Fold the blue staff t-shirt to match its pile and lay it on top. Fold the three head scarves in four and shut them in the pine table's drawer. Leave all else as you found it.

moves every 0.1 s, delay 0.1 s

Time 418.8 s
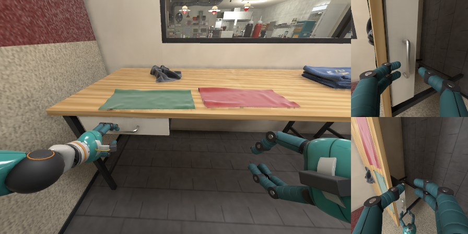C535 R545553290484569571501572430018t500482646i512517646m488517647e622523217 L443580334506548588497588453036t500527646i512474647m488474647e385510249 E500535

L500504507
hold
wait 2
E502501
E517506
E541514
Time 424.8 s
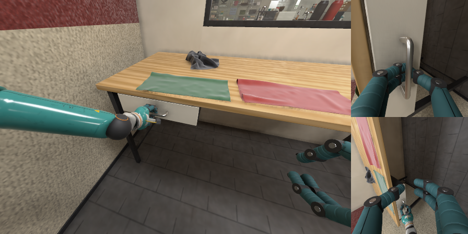C541 R560551277503569573483572433018t500482646i512517646m488517647e614521187 L476585360525547585486588455000t500503643i512497643m488496643e407514282 E515540

L495498483500500500500
L494499479501500499500
L494499478
L494499479500500500500i500512494
L494499479
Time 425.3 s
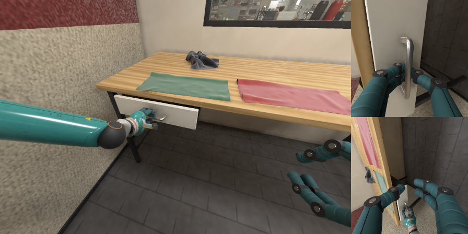C541 R560552277503569572483572433018t500482646i512517646m488517647e614522187 L474585352526545585487589456000t500503643i512497643m488496643e403516278 E515540

L494499478
L495499478
L495499478
L495499478
L495500478
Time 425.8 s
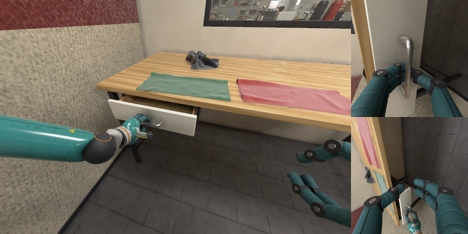C541 R560552277503569572483572433018t500482646i512517646m488517647e614522187 L471585342525545585487589456000t500502643i512497644m488496643e397517273 E515540

L495500478
L495500478
L495500478m500512494
L495500478
L495500477
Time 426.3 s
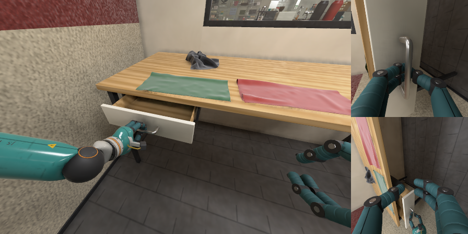C541 R560552277503569572482572433018t500482646i512517646m488517647e614522187 L468586333525545585487589456000t500502643i512496644m488496643e393517268 E515540

L495500477
L495500477
L495500477
L495500477
L496500480
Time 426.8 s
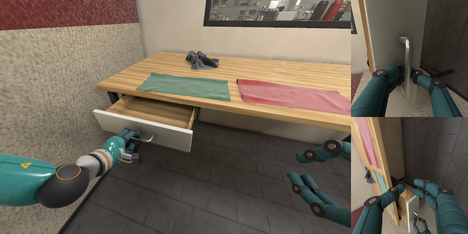C541 R560552277503569572482572433018t500482646i512517646m488517647e614522187 L465586323525545585487589456000t500502643i512496644m488496644e388518263 E515540

L498500484
L499500489
hold
hold
hold
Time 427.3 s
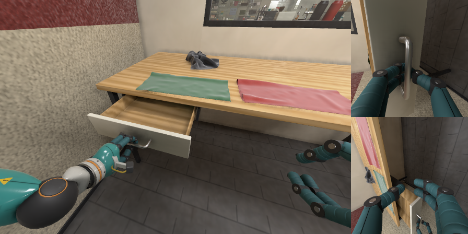C541 R560552277503569572483572433018t500482646i512517646m488517647e614522187 L463586317525545586487589457000t500502643i512496644m488496644e386518260 E515540

L501500494
L500500492
L500500490
L499500490
L499500490
L500500490
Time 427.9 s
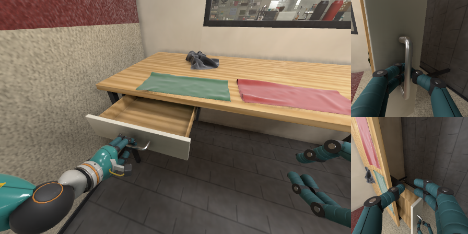C541 R560552277503569572483572433018t500482646i512517646m488517647e614522187 L463586315525545586487589457000t500502643i512496644m488496644e386519259 E515540

L500500490
L499500489
L499500489
L500500490
L500500490
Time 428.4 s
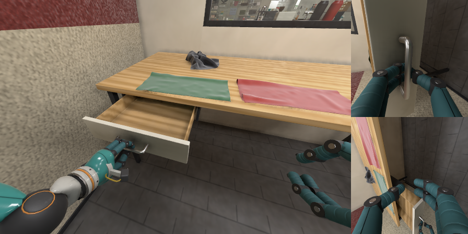C541 R560552277503569572483572433018t500482646i512517646m488517647e614522187 L462586312525545586487589457000t500502643i512496644m488496644e384519257 E515540

L500500490
L500500490
L499500489
L499500489
L500500490
